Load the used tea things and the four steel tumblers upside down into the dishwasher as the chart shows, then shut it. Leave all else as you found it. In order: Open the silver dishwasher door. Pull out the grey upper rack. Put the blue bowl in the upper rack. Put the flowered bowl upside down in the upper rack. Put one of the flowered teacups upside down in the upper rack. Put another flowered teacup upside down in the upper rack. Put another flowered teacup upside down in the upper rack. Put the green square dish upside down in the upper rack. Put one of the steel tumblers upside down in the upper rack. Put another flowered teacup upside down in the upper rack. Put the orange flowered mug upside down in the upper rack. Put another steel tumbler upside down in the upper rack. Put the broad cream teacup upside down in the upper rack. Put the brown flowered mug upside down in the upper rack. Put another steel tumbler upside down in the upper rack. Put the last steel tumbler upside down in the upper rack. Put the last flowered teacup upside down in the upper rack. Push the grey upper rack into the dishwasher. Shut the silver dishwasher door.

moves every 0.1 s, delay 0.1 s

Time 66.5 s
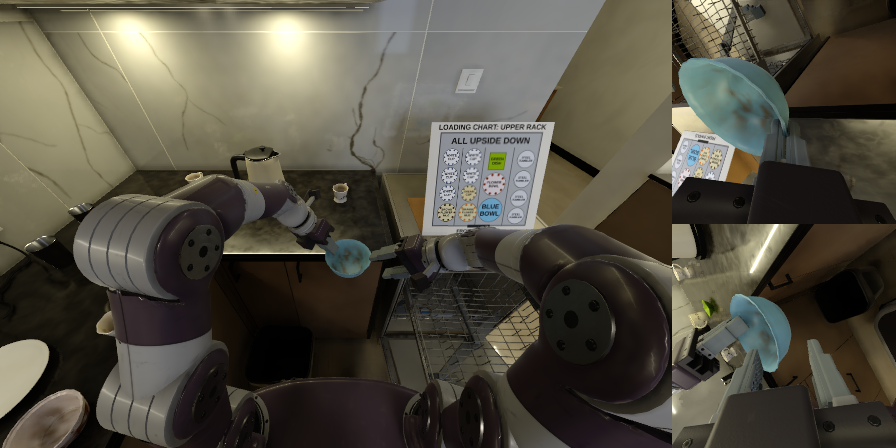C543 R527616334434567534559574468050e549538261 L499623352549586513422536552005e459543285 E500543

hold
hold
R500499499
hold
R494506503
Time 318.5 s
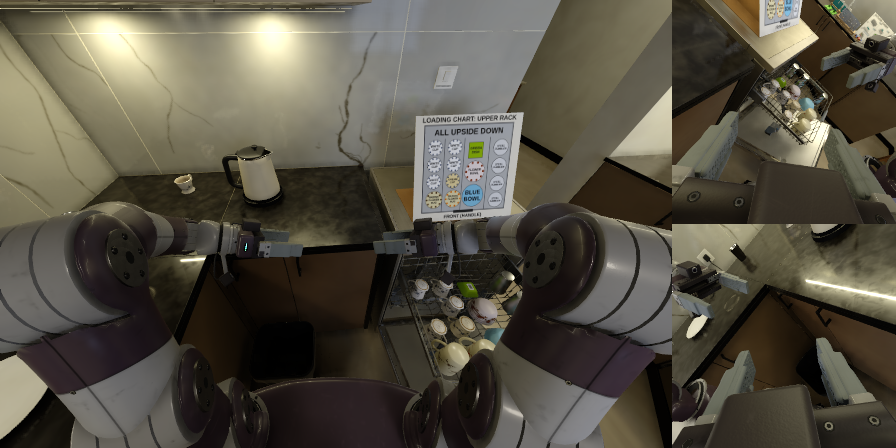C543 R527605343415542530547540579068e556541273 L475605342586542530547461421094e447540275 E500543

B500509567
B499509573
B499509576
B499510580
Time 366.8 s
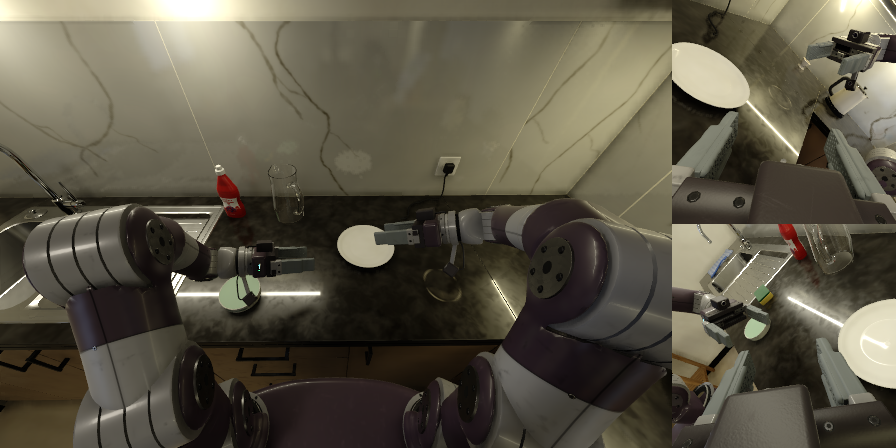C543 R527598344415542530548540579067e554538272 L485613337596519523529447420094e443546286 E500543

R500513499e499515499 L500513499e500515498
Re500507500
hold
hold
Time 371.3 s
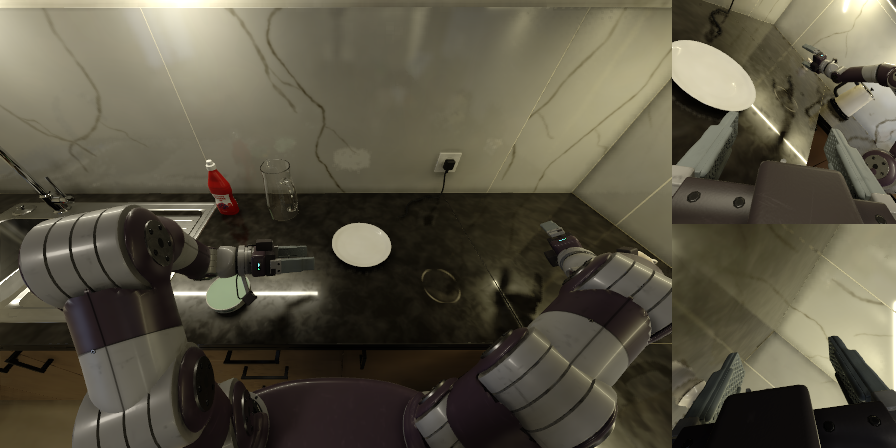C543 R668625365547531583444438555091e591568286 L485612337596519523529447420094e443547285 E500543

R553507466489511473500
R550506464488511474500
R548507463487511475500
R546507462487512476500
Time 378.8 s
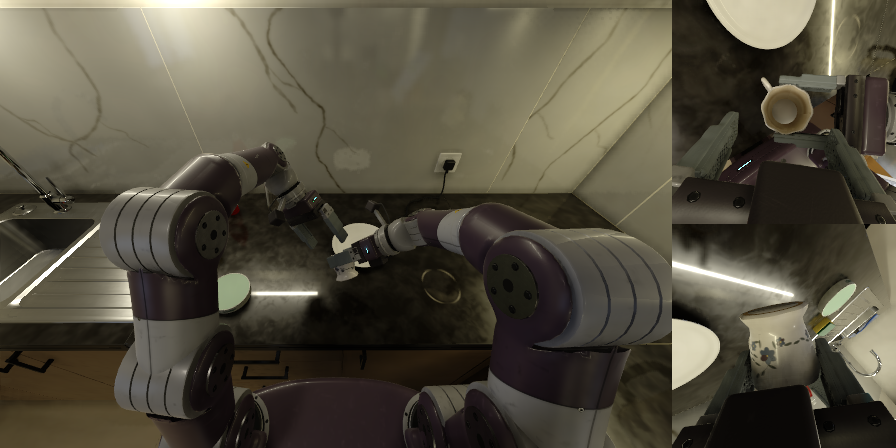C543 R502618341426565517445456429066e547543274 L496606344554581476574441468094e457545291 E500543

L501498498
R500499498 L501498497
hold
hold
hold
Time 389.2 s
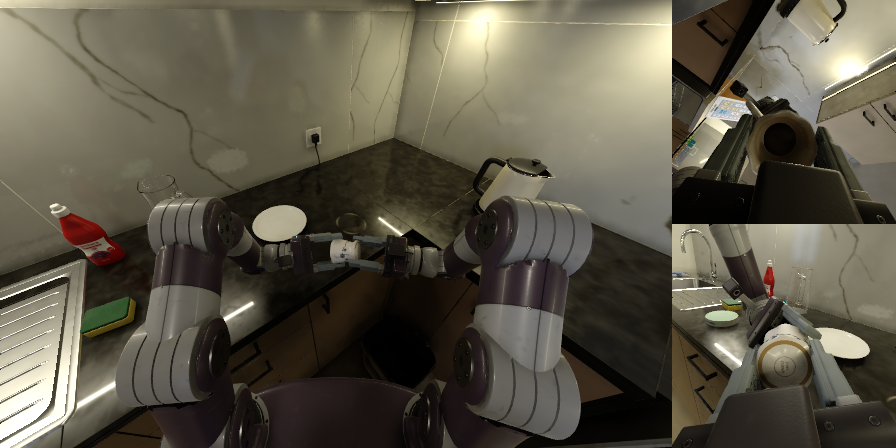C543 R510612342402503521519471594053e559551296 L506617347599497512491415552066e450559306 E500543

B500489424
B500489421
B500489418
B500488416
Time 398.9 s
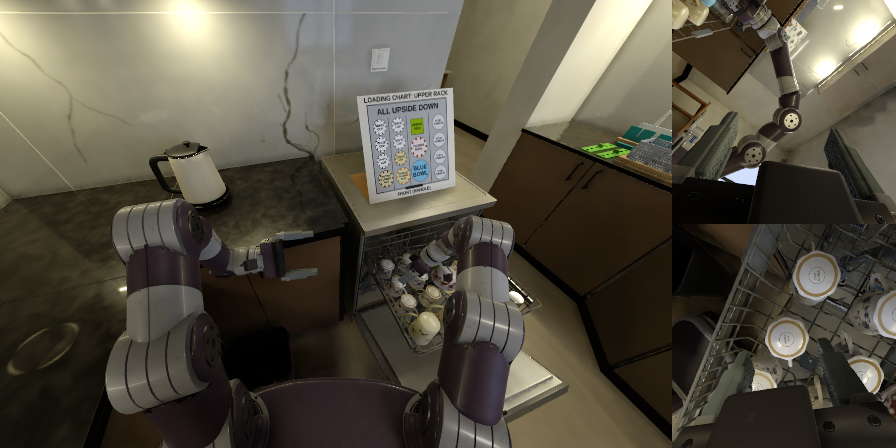C543 R568688376462592511556513582069e574585325 L487617345599498512492415553094e439559305 E500543

hold
R511486493502506501496
R523474487505513502476
R534473480508520503500
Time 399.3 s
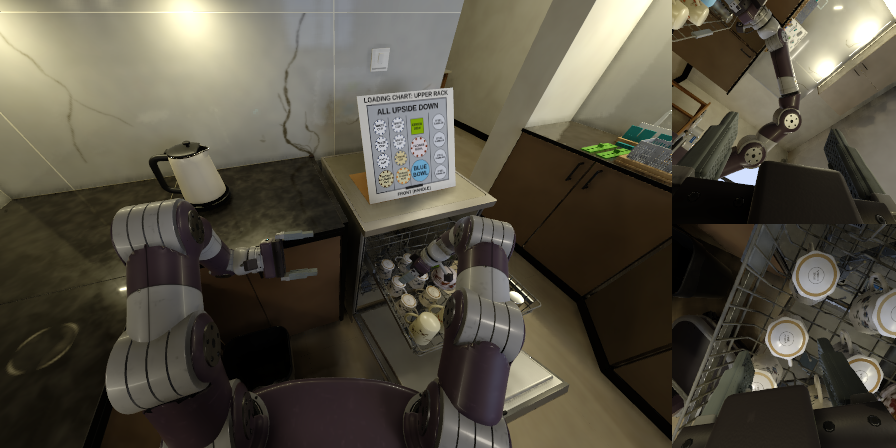C543 R569687375462592513559513580066e575583323 L487617344599498512492415553094e439559304 E500543

R540481475510523504475
R542485472511525504500
R542485470511526503486
R540485468510526502500
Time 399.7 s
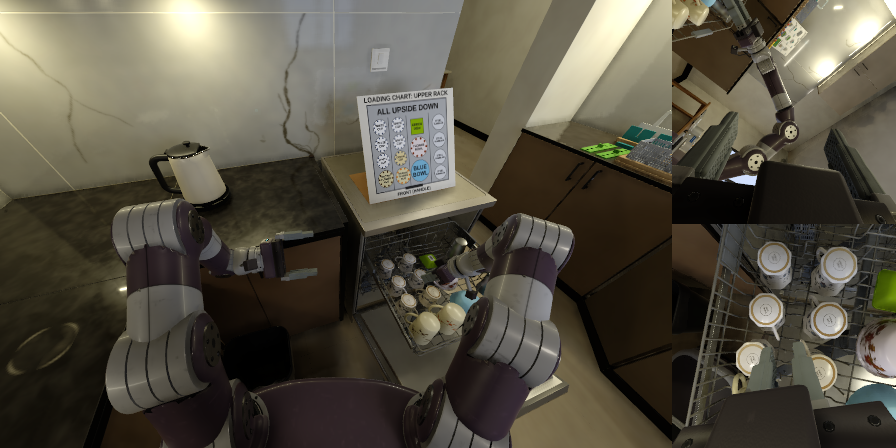C543 R583679367464587534578508562020e584572310 L487617344599498512492415553094e439559305 E500543

R539485466511526502495
R537485465511525501500
R535485463511525500500
R533485461511526499500
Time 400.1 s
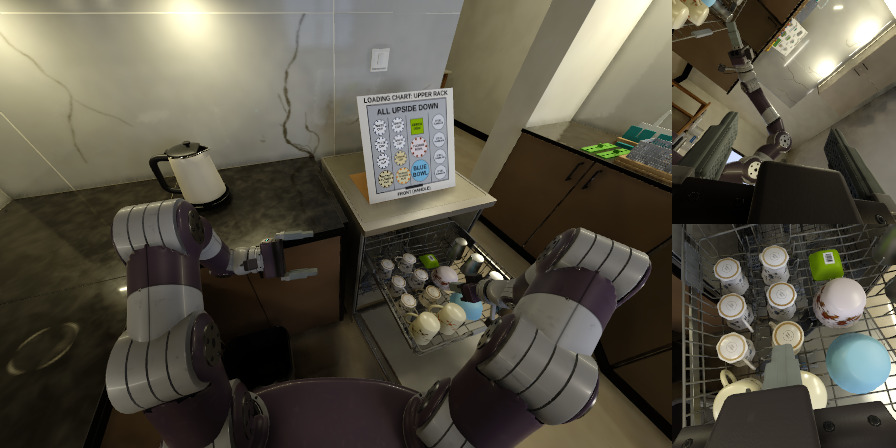C543 R602672352481577561597503526000e589566294 L487617345599498512492415553094e439559305 E500543

R531485460511526498500
R527485460510524498500
R523486463509522498500
R514491476506514499500
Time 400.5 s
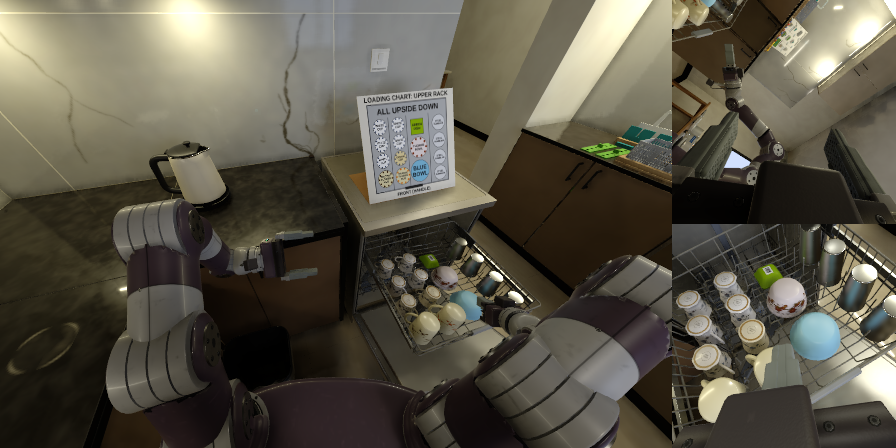C543 R615666335508566575599500490000e589563280 L487617345599498512492415553094e439560305 E500543

hold
hold
hold
hold
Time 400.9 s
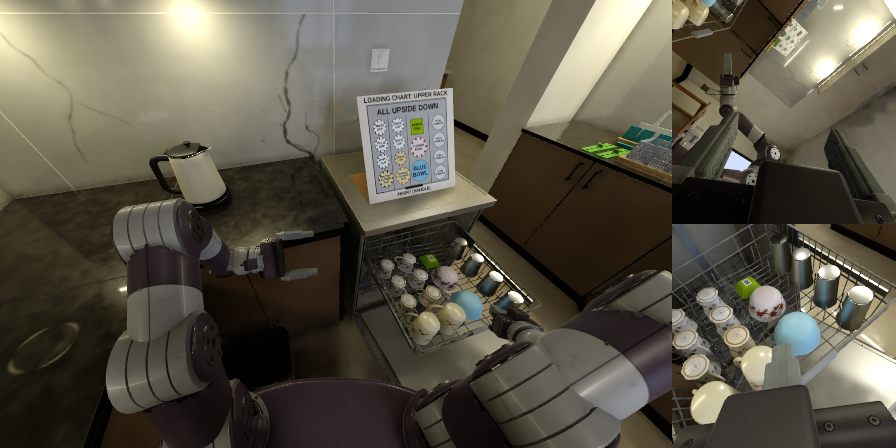C543 R619664329518562576597500477000e589563275 L487617345599498512492415553094e439560305 E500543

hold
hold
R499499500
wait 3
R503521489501501499500
R506542478501502499500
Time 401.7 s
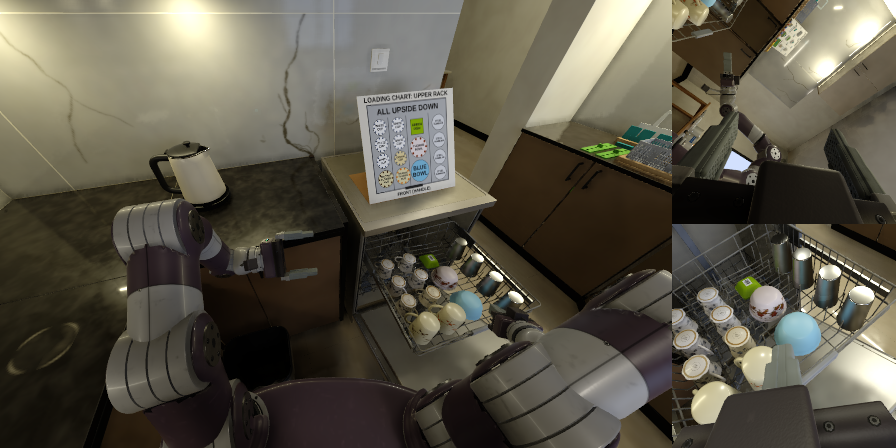C543 R619664329518562576597500478000e589563275 L487617345599498512492415553094e439559305 E500543

R507551472500503500500
R506549472500504500500
R504545475500505500500
R503538479500504500500
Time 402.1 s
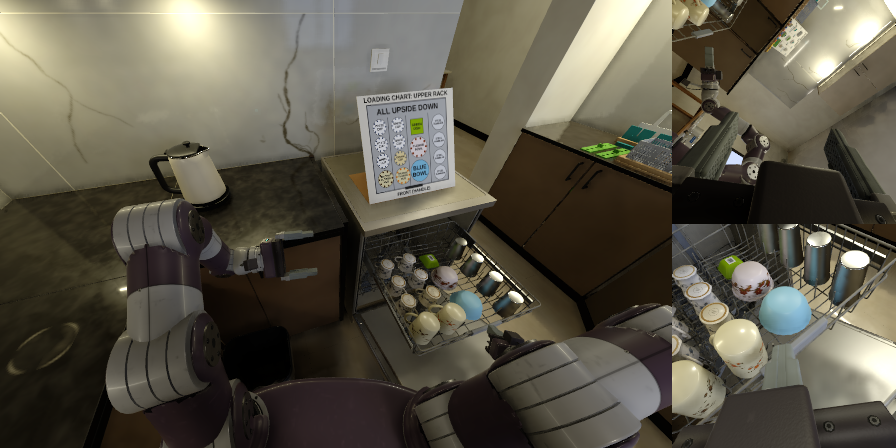C543 R621681321520561576597500475000e601580272 L487617345599498512492415553094e438559305 E500543

R502522486
R501508494
hold
hold
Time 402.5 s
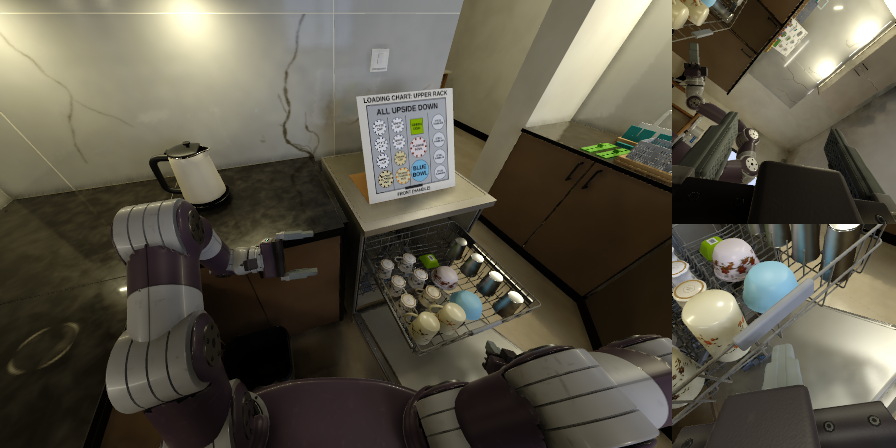C543 R623694314522561576596500471000e606590268 L487617345599498512492415553094e438559305 E500543

R497499507499501500500
R495500514499502500500
R494500516
R495499514
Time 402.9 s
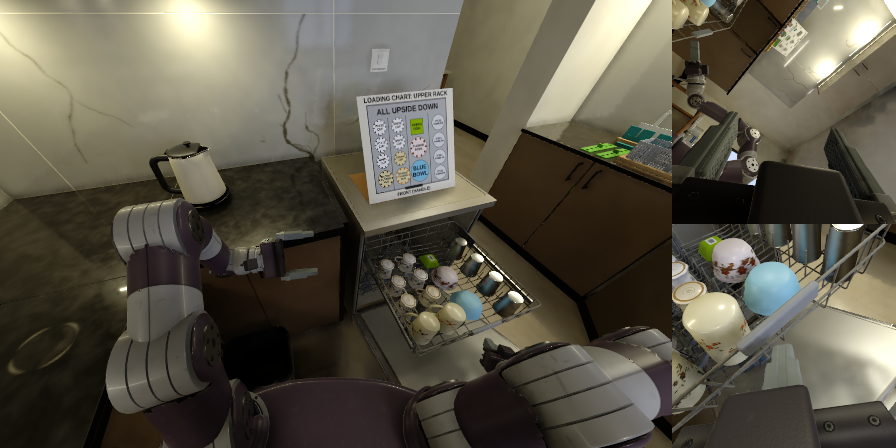C543 R622694317524562575595500470000e605590272 L487617345599498512492415553094e439560305 E500543

R496498511
R496499510
R496499512501499499500
R495499514
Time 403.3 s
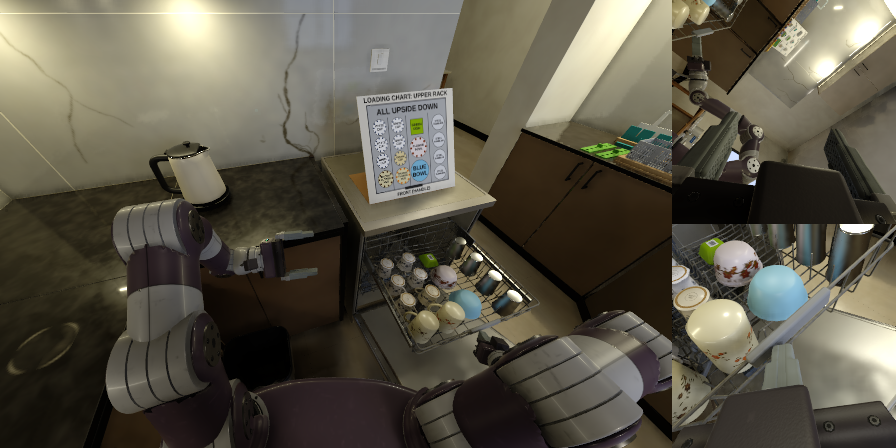C543 R620694322524562575595500469000e603590277 L487617345599498512492415553094e439559305 E500543

R494499518502499500500
R492499522502498500500
R491499528502498499500
R489499535502498499500
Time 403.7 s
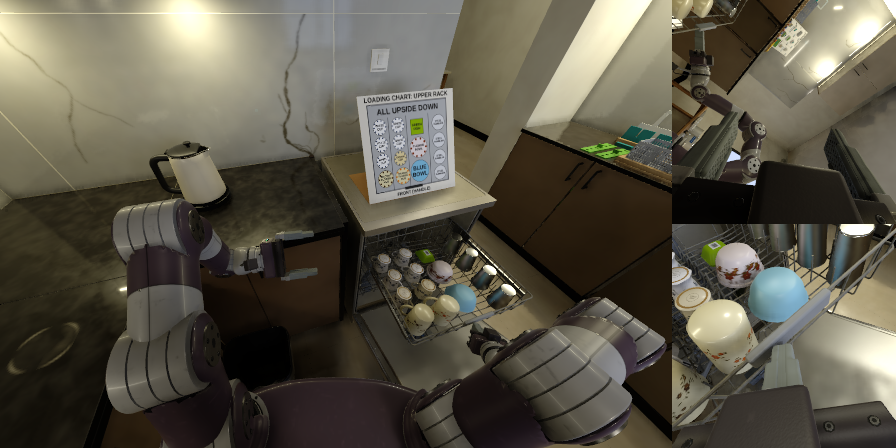C543 R618694329524561576595500470000e601591283 L487617345599498512492415552094e439559306 E500543

R486499543503498500500
R484499549503498500500
R484499551503497499500
R484499551504497499500
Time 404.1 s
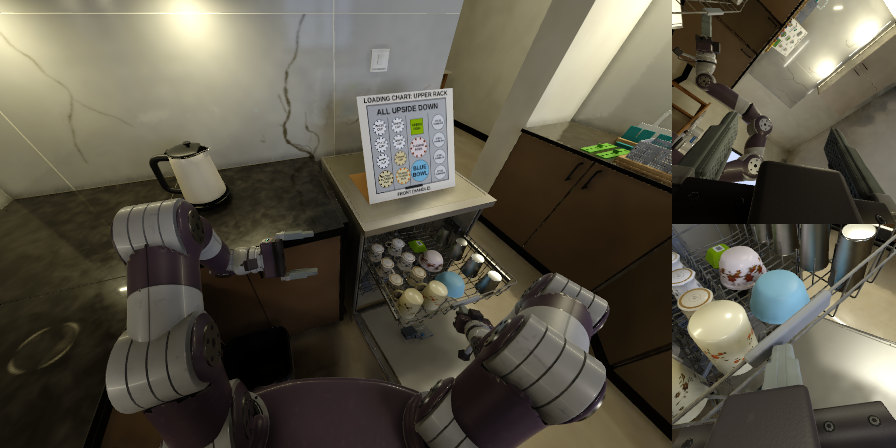C543 R613694347523558578596500472000e594593296 L487617345599498512492415552094e439559305 E500543

R483499551504497499500
R483499551504497499500
R484499551503497499500
R484498552503497500500
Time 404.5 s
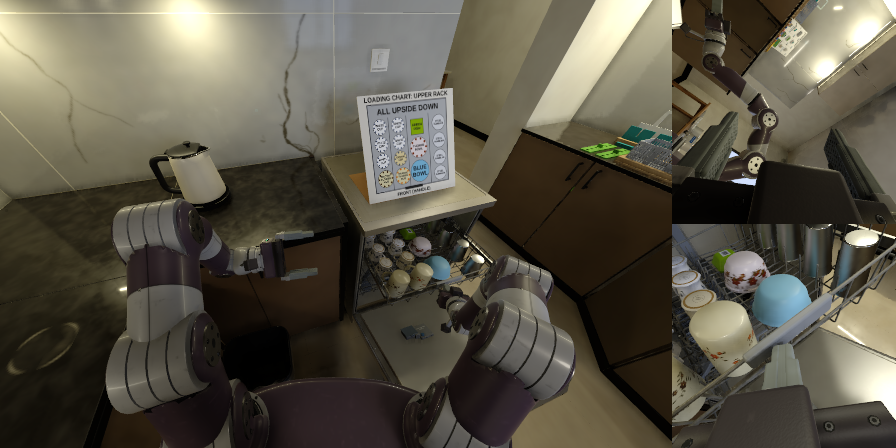C543 R606694369521553582597499476000e585596309 L487617345599498512492415553094e439559305 E500543

R484498552504497500500
R484499551504498499500
R484499551504498499500
R484499550503497499500
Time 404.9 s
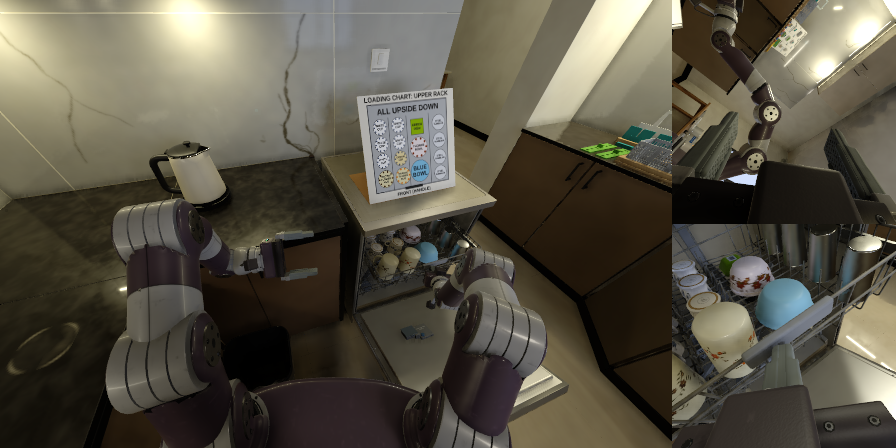C543 R599694391519549585598500479000e577602318 L487617345599498512492415553094e439559305 E500543

R486499545503497499500
R489499538
R492498530502499500500
R493498524502499500500
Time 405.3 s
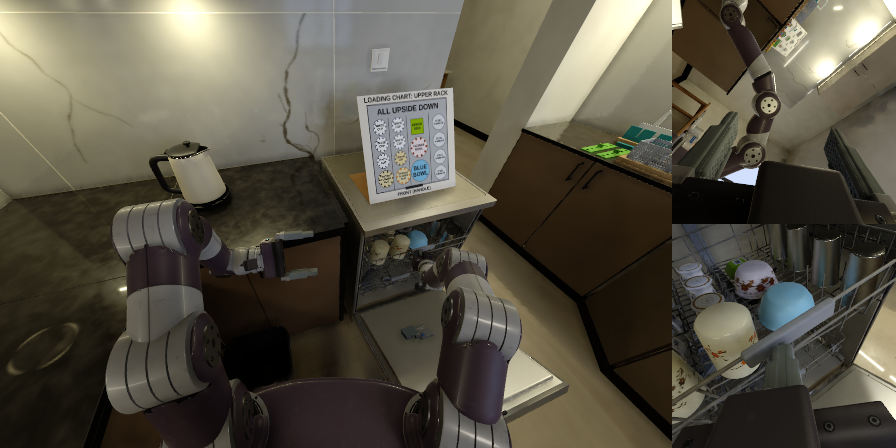C543 R593695410517546587598499482000e572609325 L487617345599498512492415553094e439559305 E500543

R495499518502499500500
R496499515
R497499511
R497499509501499500500
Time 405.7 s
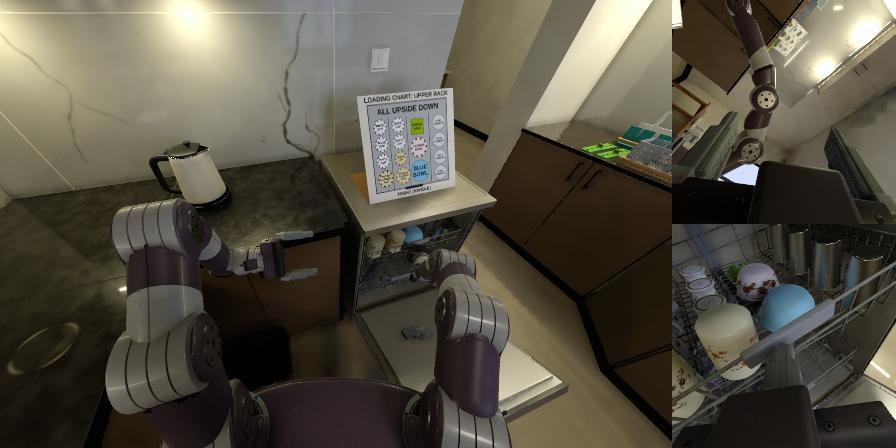C543 R590694418516544588598500483000e569614328 L487617345599498512492415553094e439559305 E500543

R498499507
R498499506
R499499505
R499499504
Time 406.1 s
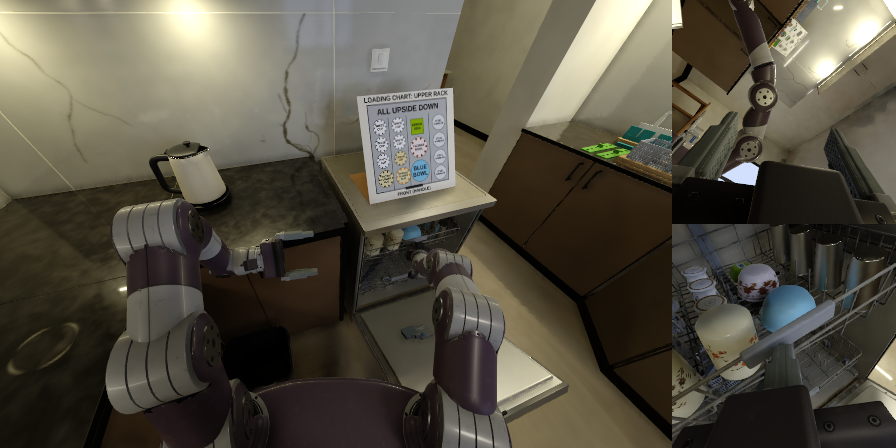C543 R589694422515543589599500484000e569616328 L487617345599498512492415553094e439559305 E500543

R499499504
R499499504
R499499504501500499500
R499499502
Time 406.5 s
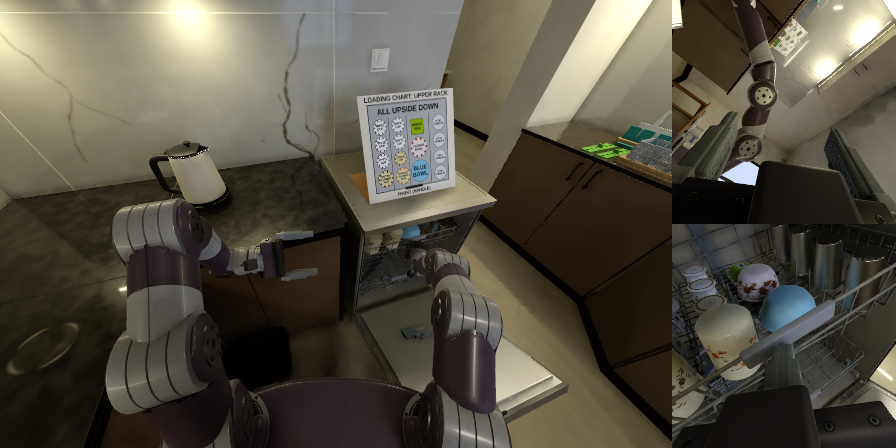C543 R588694424515543589599500484000e568617329 L487617345599498512492415553094e439559305 E500543

hold
R500499501
hold
hold
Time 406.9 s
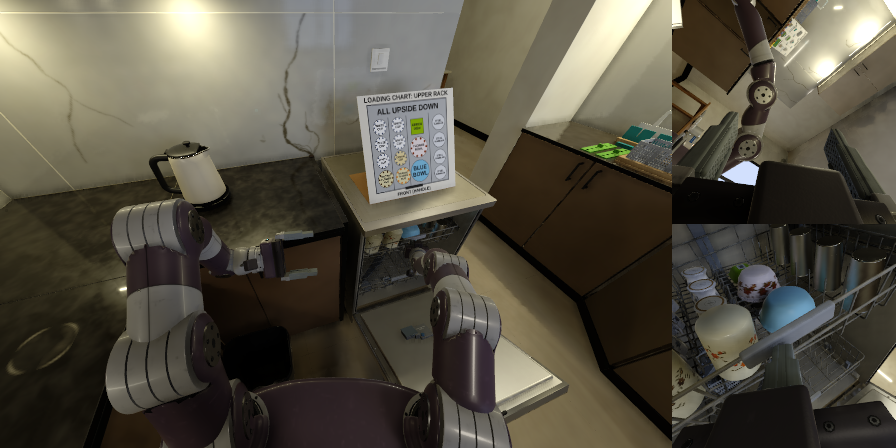C543 R588694425515543589599499484000e568618329 L487617345599498512492415553094e439559305 E500543

R507499478
R514499456
R518499442
R520499438
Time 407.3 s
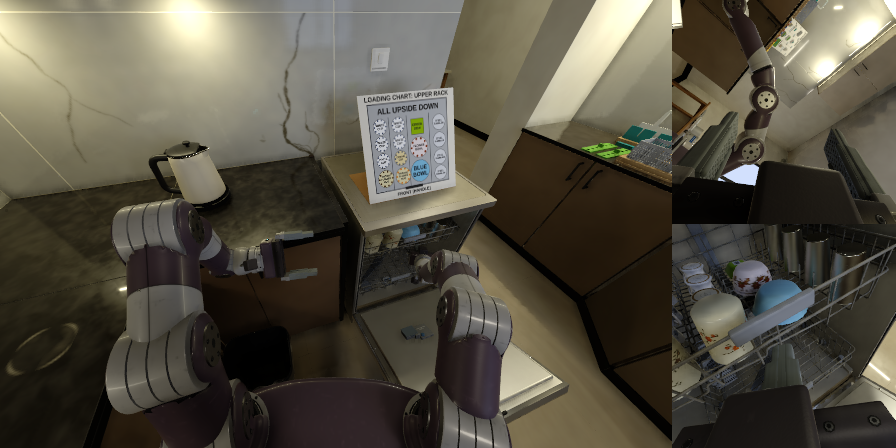C543 R592694413515543589599499484000e570613326 L487617344599498512492415553094e439559305 E500543

R520500436
R520500436
R520500437
R520500436
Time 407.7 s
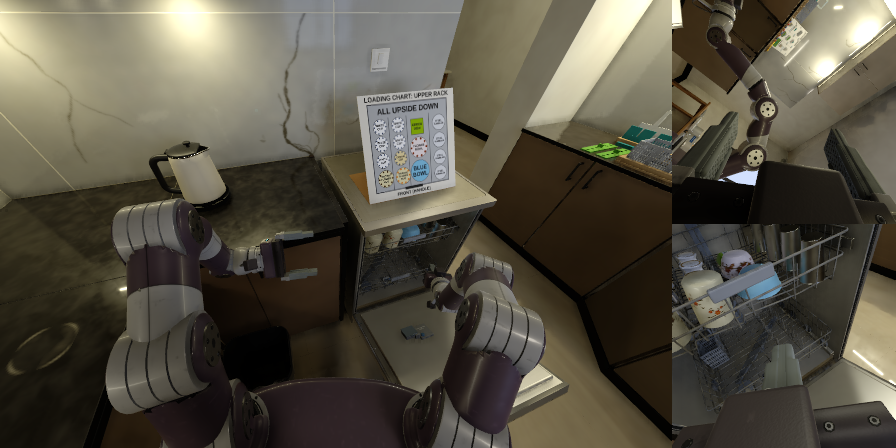C543 R601694387515543589599499483000e580605317 L487617344599498512492415553094e439559305 E500543

R520500435
R520500437
R521504437497500498500
R523509437493501496500
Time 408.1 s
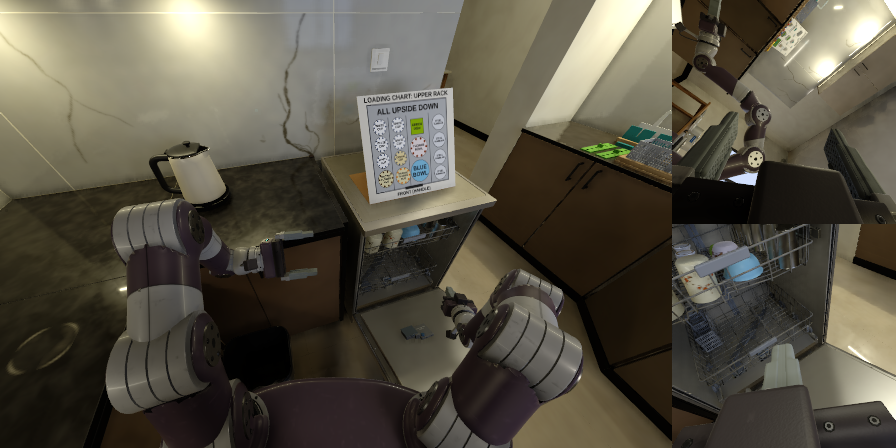C543 R610695361516543589599498484000e592602303 L487617345599498512492415553094e439559305 E500543

R523514435490502494500
R522517435487502493500
R518520435485501493500
R516520435485501494500
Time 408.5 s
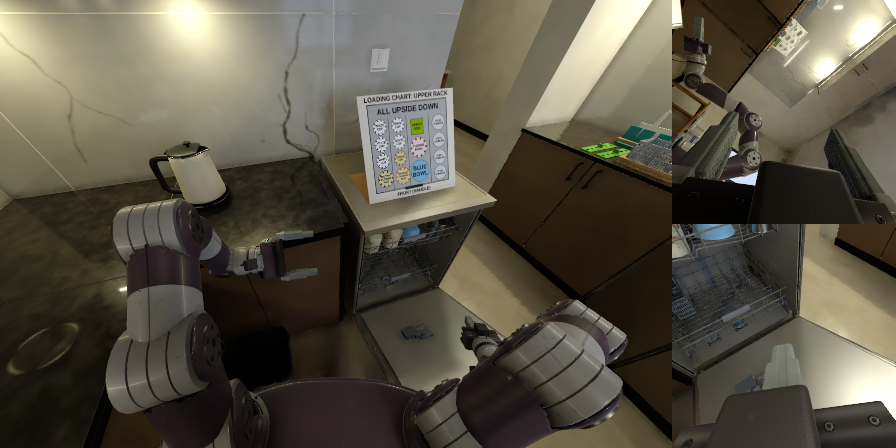C543 R618700337521553582598489482000e602601287 L487617345599498512492415553094e438560305 E500543

R512520434485501496500
R509521433484500498500
R506522433485500499500
R502524433485499501500
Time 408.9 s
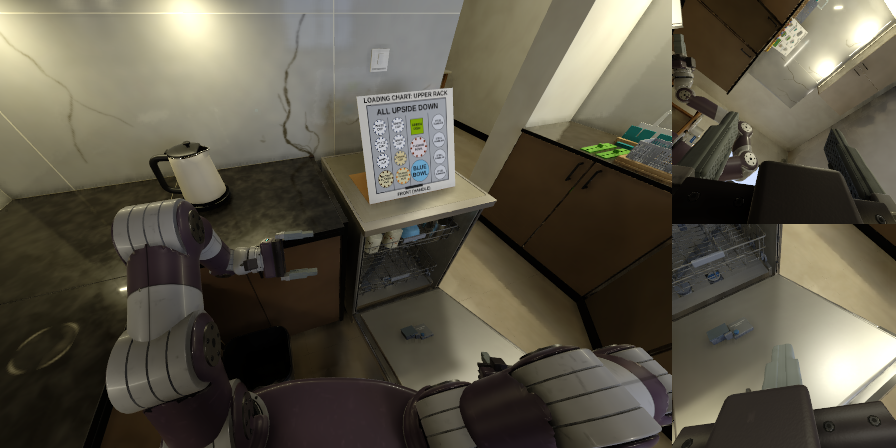C543 R625710307525569568597478486000e608601269 L487617345599498512492415553094e438560305 E500543

R498525434486499502500
R495526435487498504500
R491528437488497506500
R487531439490497507500
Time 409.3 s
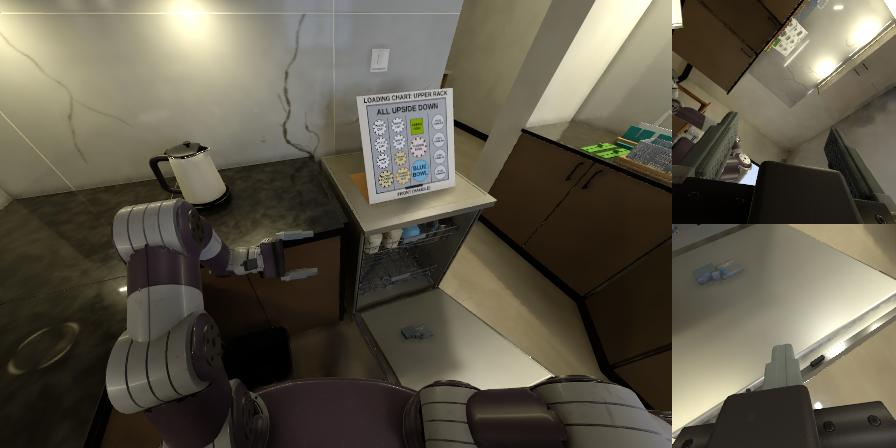C543 R624721280521581555598480493000e610604250 L487617345599498512492415553094e438560306 E500543

R483536442492497509500
R479539448495496510500
R476544457499495510500
R474550466503495510500
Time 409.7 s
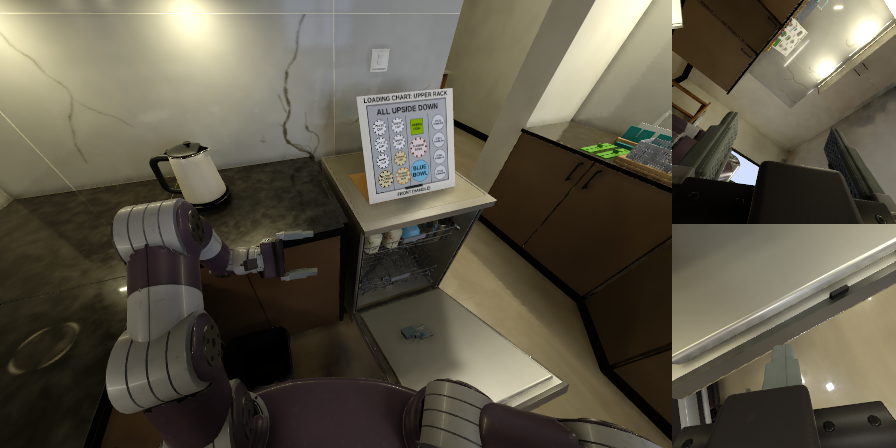C543 R618734259509587549599490499000e611615231 L487617345599498512492415552094e438560306 E500543

R476554481506496507500
R480555495508497504500
R487550510506498502500
R492543519502499500500
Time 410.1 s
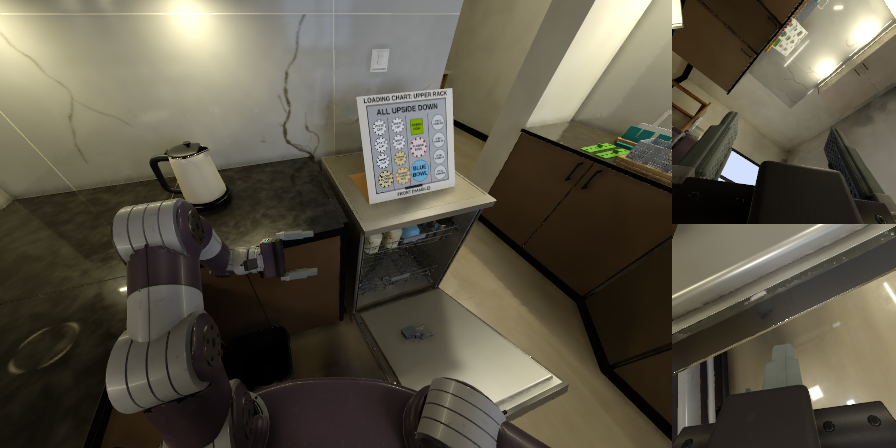C543 R608759251496581558600501505000e607640219 L487617345599498512492415552094e438559306 E500543

R496536523
R497530521
R498518513
hold
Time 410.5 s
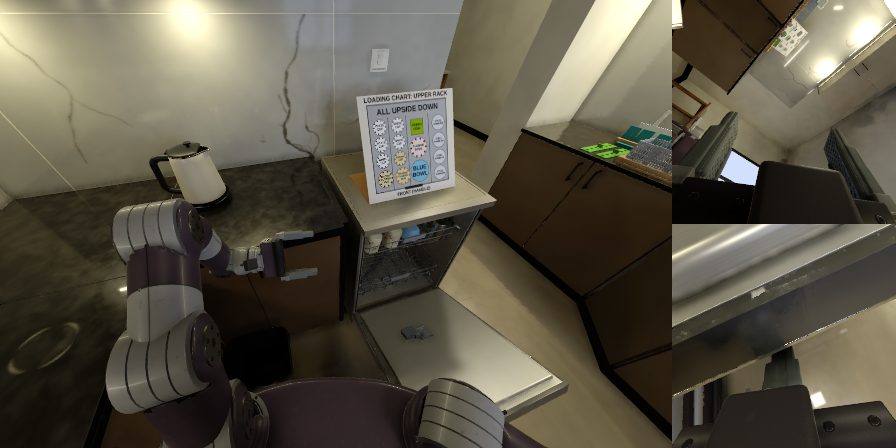C543 R607772259496581559600501506000e604656227 L487617345599498512492415552094e438559306 E500543

R500500500
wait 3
R500500500
R501500500
hold
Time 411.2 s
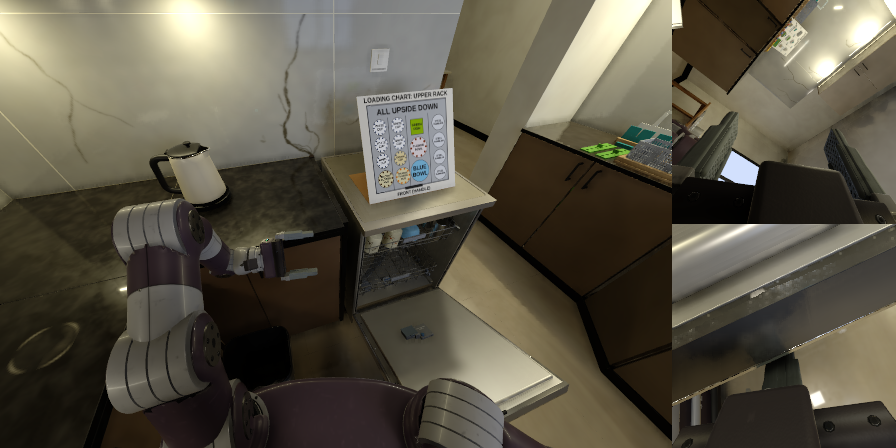C543 R607774260497581559600500506000e604658228 L487617345599498512492415552094e439559306 E500543

hold
hold
R497491503
R495483506501501500500
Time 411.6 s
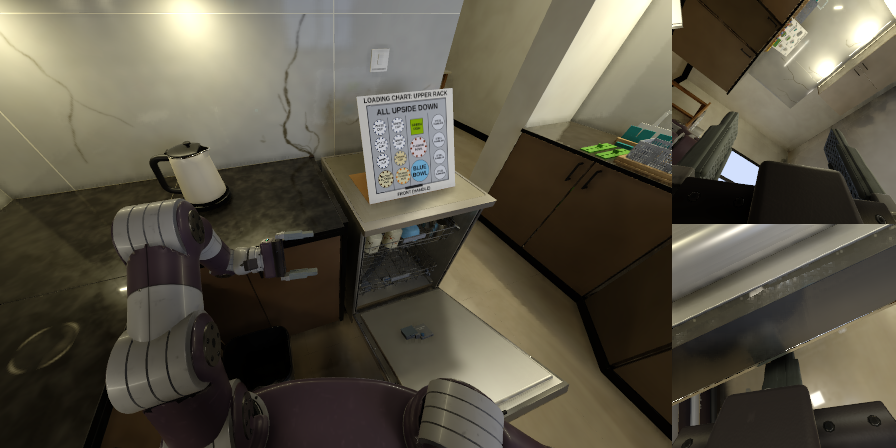C543 R607773260497581559600500506000e604658228 L487617345599498512492415552094e438559306 E500543

R495477508
R495475510502500500500
R496472512
R496471512503500500500
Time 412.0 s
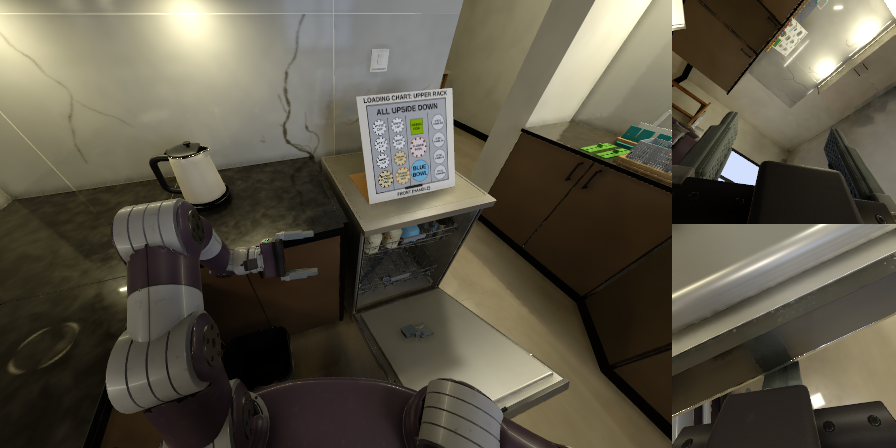C543 R605764264497580560600500505000e607650228 L487617345599498512492415552094e438560306 E500543

R495466514503500500500
R494461517504500501500
R493455521505500501500
R492452525505500500500
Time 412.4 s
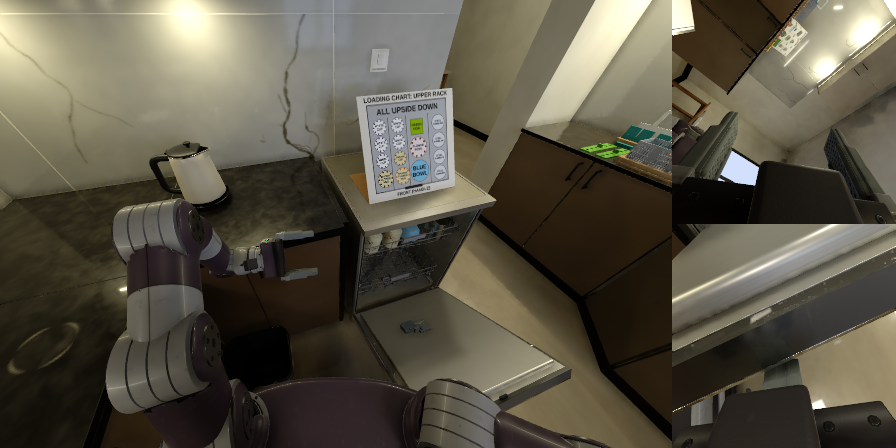C543 R603749270497578563600500505000e610638229 L487617345599498512492415552094e438560306 E500543

R491450527505500500500
R490451529505499501500
R490452530506499501500
R489454532506500500500e498464526 Le500500499
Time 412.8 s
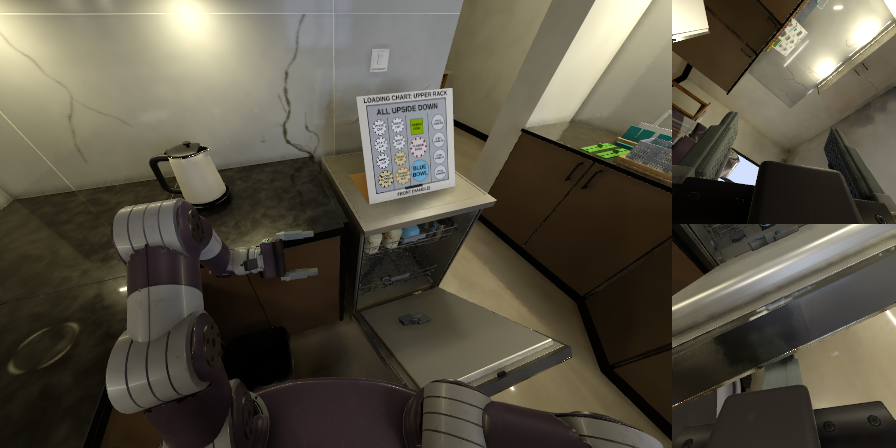C543 R600732280497574567600500505000e613621236 L487617345599498512492415552094e438560306 E500543

R489455533506500500500
R489457534505500500500
R489459534505500501500
R488460535506500501500
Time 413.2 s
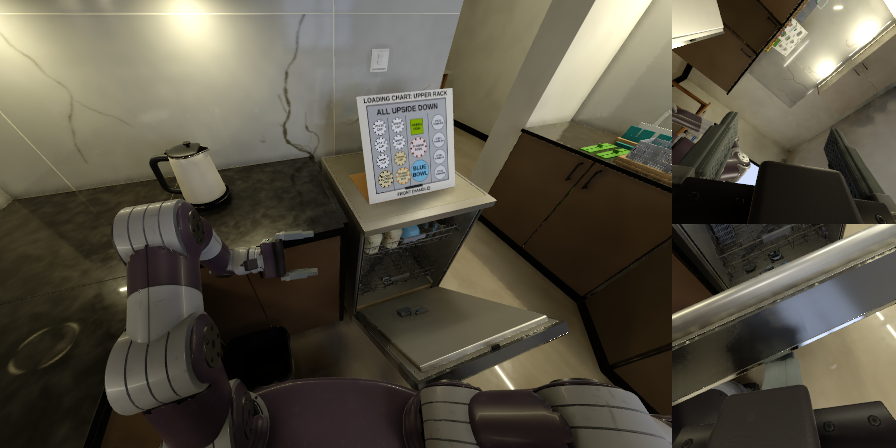C543 R595711295497569572600500504000e612606249 L487617345599498512492415552094e439560305 E500543

R488462536506500500500
R488463537506499500500
R487465538506499500500
R487465539506500501500
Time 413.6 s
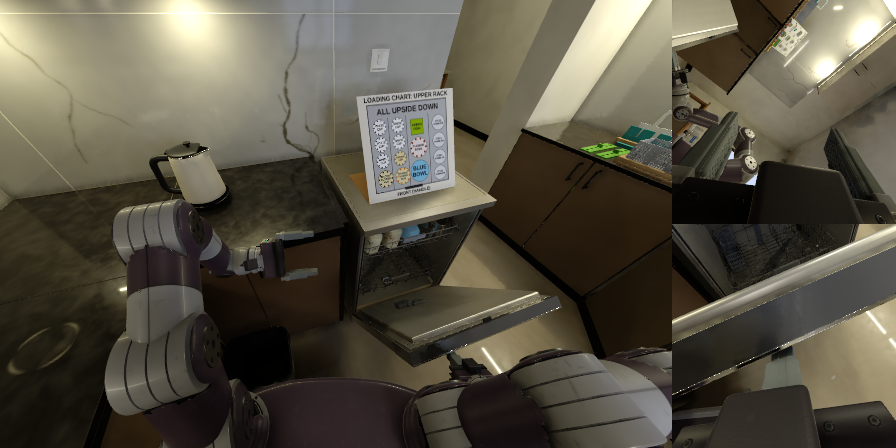C543 R590696311497564577600500505000e608593265 L487617345599498512492415553094e439560305 E500543

R486467541506500501500
R486468542506499500500
R486470542506499500500
R486472543506499500500
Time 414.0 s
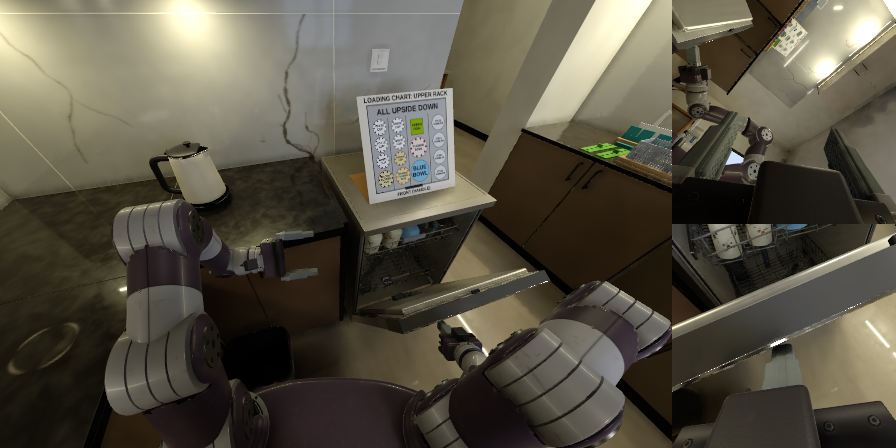C543 R584683329497558581600500504000e597582284 L487617345599498512492415553094e439560305 E500543

R486474544506499501500
R485474546506499501500
R485476547506499500500
R485478547506500500500
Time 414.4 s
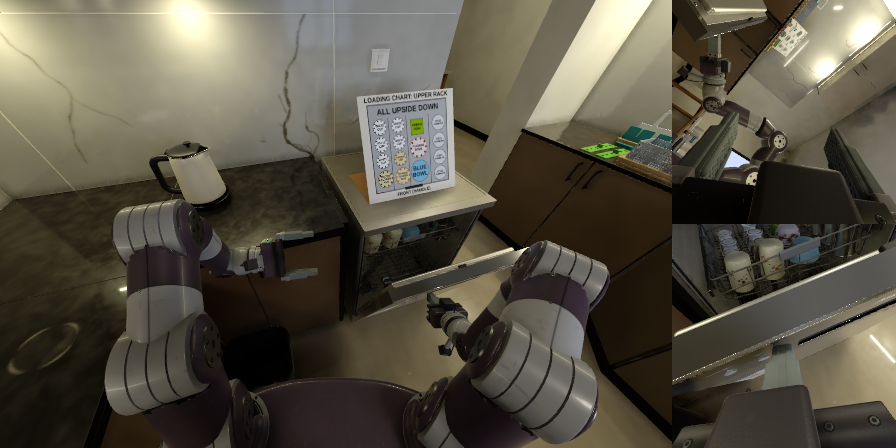C543 R578672348496552585600500504000e583574297 L487617345599498512492415553094e439560305 E500543

R485480547505500501500
R484482548505499501500
R484484549506499500500
R485486548506499500500
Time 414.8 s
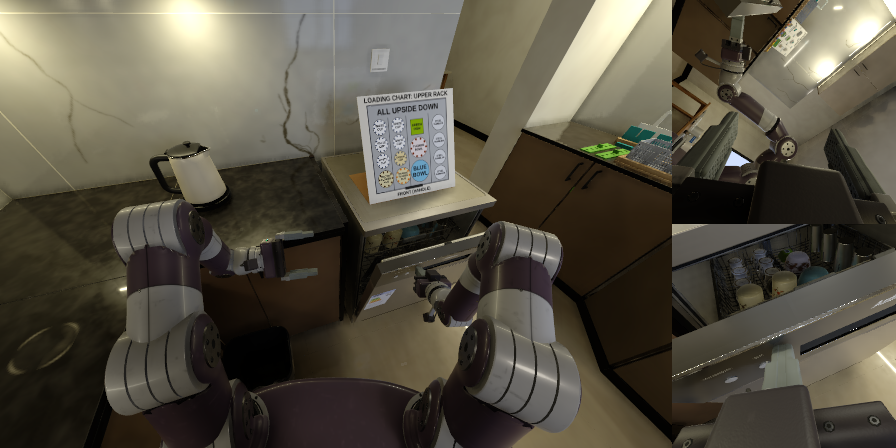C543 R572665368496546588600500504000e570570304 L487617345599498512492415553094e439560305 E500543

R486488545505499500500
R487490539504500500500
R489493532504500500500
R491495526
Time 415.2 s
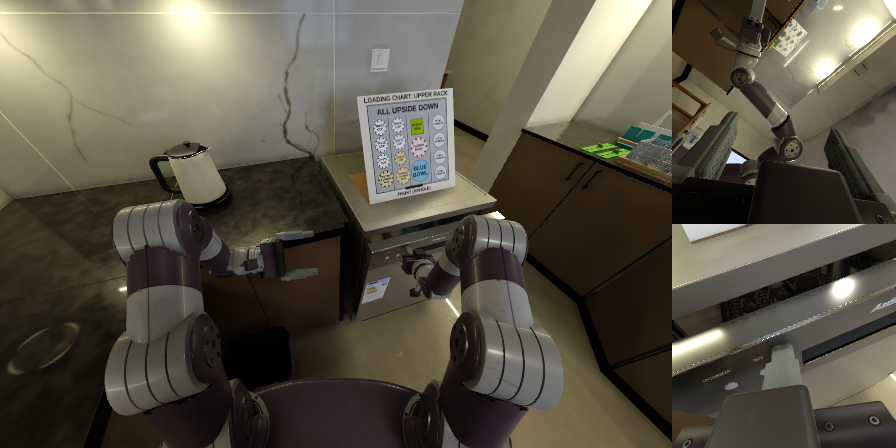C543 R565660387496541591600500504000e563572310 L487617345599498512492415553094e439560305 E500543

R494497520502500500500
R495497516502500500500
R496498511
R497498508501500500500
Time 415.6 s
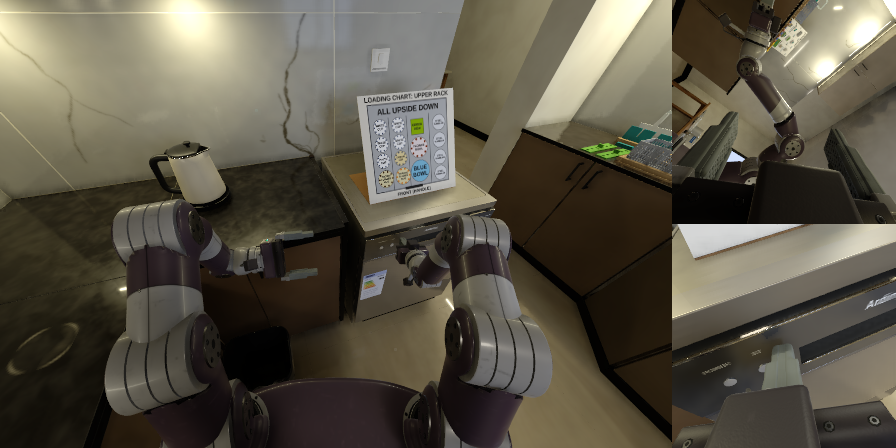C543 R563659395496538592600500504000e560574314 L487618345599498512492415553094e439560305 E500543

hold
R500499499
hold
hold
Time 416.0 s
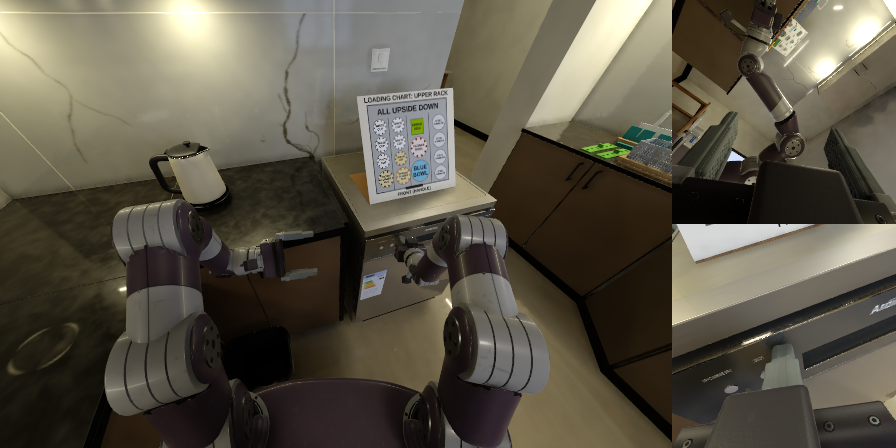C543 R562659396496537593600500504000e559575315 L487617345599498512492415553094e439560305 E500543

hold
hold
hold
R500498498
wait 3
R503499490
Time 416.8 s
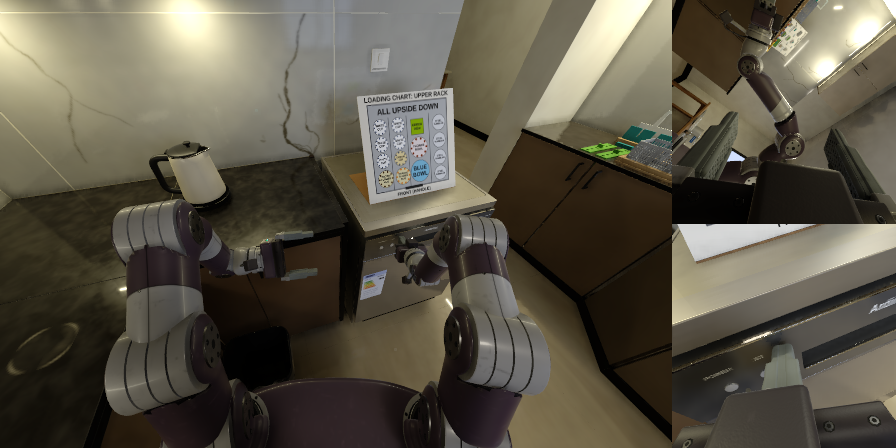C543 R562659396496537593600500504000e559574314 L487617345599498512492415553094e439560305 E500543

R506498480500500500540
R511493468501500500540
R513487460501500500540
R514480457500500500540
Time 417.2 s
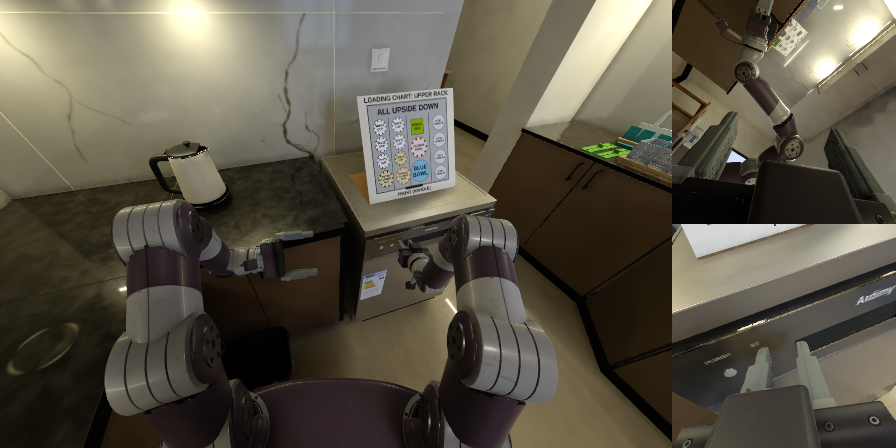C543 R565658389496537593600500504040e562572311 L487617344599498512492415553094e439560305 E500543

R513476461500500500537
R510477469
R506481479
R503489490
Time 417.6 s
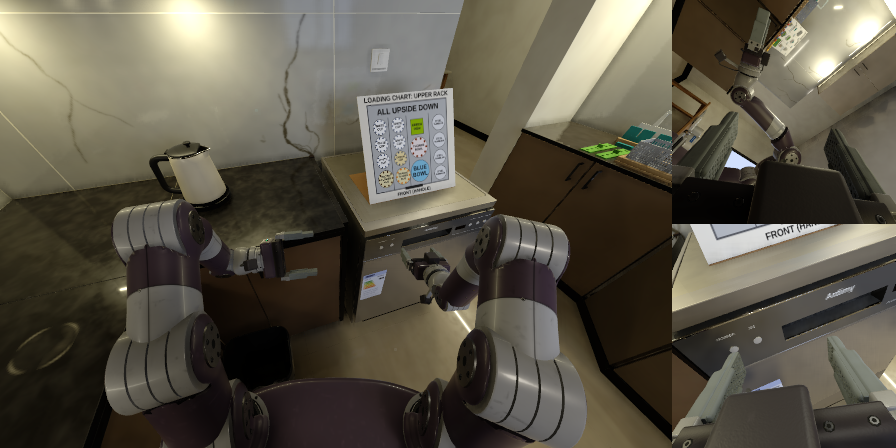C543 R570650374497537593600500504089e565562299 L487617345599498512492415553094e439560305 E500543

hold
R500499499
hold
hold
